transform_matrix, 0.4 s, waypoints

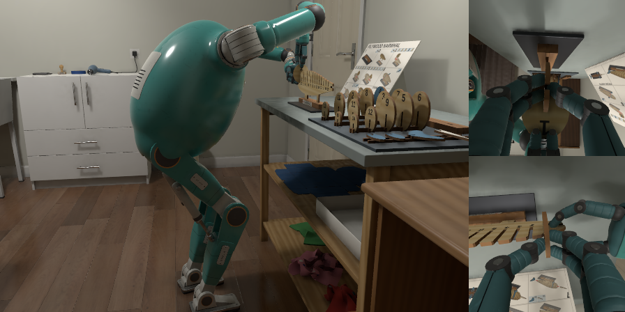R 523 132 975, 2 9 -100, 24 97 9, 0, tips 0 -8 145, 12 9 146, -12 9 146. L 531 161 904, -20 -86 -47, 97 -23 1, 0, tips 0 9 145, 12 -8 146, -12 -8 146. Base. Camera -442 -1494 1017, 35 90 -24, 93 -37 -1
right matrix: -0.971 0.238 0.023 0.523 0.239 0.967 0.087 0.132 -0.002 0.090 -0.996 0.975; gripper: 0.000; thumb: 0.000 -0.008 0.145; index: 0.012 0.009 0.146; middle: -0.012 0.009 0.146
left matrix: 0.113 0.973 -0.202 0.531 0.453 -0.232 -0.861 0.161 -0.884 0.006 -0.467 0.904; gripper: 0.000; thumb: 0.000 0.009 0.145; index: 0.012 -0.008 0.146; middle: -0.012 -0.008 0.146
base: 0.000 0.000 0.000

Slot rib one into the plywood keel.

right matrix: -0.971 0.238 0.022 0.523 0.239 0.967 0.085 0.131 -0.001 0.088 -0.996 0.964; thumb: 0.000 0.002 0.140; index: 0.012 0.000 0.142; middle: -0.012 0.000 0.142
left matrix: 0.114 0.973 -0.202 0.531 0.453 -0.232 -0.861 0.161 -0.884 0.006 -0.467 0.905; thumb: 0.000 -0.011 0.134; index: 0.012 0.008 0.139; middle: -0.012 0.008 0.139
